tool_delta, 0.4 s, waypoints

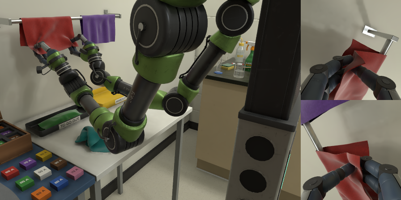R -354 184 1173, -78 -31 54, -39 92 -4, 0, tips 0 -2 139, 12 6 144, -12 6 143. L -454 193 1031, -78 -31 54, 11 -92 -38, 0, tips 0 5 146, 12 -4 147, -12 -3 147. Base. Camera 549, 1 37 93, 100 -2 0

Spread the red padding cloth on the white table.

R498478464489503500500t500516490i500485492m500484492 L496521462511503500500t500469479i500524486m500525485 B500500500
